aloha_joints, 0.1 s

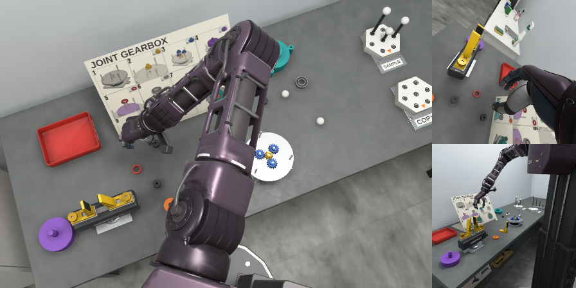R joints 43 91 -95 113 19 -13 55, 321 -362 217, -3 -2 -100, 94 33 -3, 36, tips 13 15 104, 20 64 106, 5 64 105, -9 34 55, -18 32 50. Torso joints 925. Base. Camera 30 -95 1207, 9 -31 -95, -96 -28 0
[0.757, 1.592, -1.667, 1.981, 0.339, -0.220, 0.959, 0.45, 0.013, 0.015, 0.104, 0.020, 0.064, 0.106, 0.005, 0.064, 0.105, -0.009, 0.034, 0.055, -0.018, 0.032, 0.050, 0.925, 0.000, 0.000, 0.000]

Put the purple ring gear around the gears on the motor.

[0.757, 1.594, -1.668, 1.982, 0.332, -0.220, 0.966, 0.45, 0.013, 0.015, 0.104, 0.020, 0.064, 0.106, 0.005, 0.064, 0.105, -0.009, 0.034, 0.055, -0.018, 0.032, 0.050, 0.925, 0.002, 0.004, 0.109]
